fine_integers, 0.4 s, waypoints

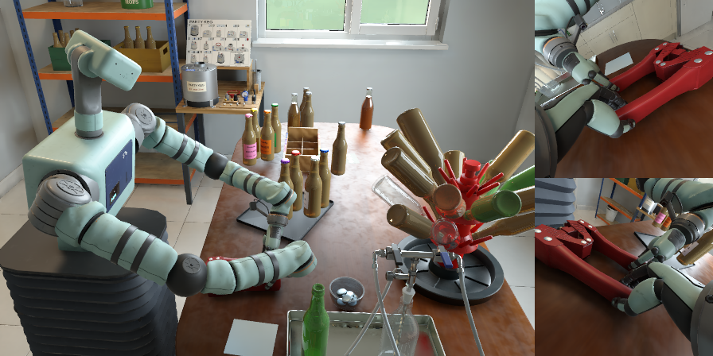R 506 -47 26, -31 -6 -95, -18 98 0, 11, tips 13 29 103, 20 52 105, 5 52 104. L 487 49 27, -31 -6 -95, -19 98 0, 11, tips 13 -30 103, 19 -54 105, 5 -54 104. Base. Camera 584 -987 899, -7 87 -49, 100 8 0
50637,-4680,2645,2596,-28093,478,1076,1332,2874,10323,2007,5215,10479,495,5205,10397,48706,4936,2692,2730,-28124,496,1084,1322,-3016,10296,1943,-5370,10488,528,-5351,10413,0,0,0

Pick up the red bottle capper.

50507,-4788,4755,2607,-28953,444,0,1632,5419,9147,1781,3801,9953,444,4168,9954,48596,4807,4698,2631,-28998,450,0,1623,-5408,9170,1773,-4082,10026,482,-4155,9899,10,5,-3
